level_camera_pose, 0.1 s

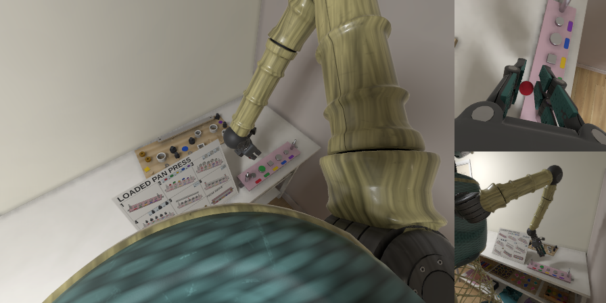R 124 728 517, 42 85 31, 59 1 -81, 25. Base. Head -20 54. Camera 847, 0 81 58, 100 0 0
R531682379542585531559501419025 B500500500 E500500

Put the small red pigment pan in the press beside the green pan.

R533689370541585532559501419019
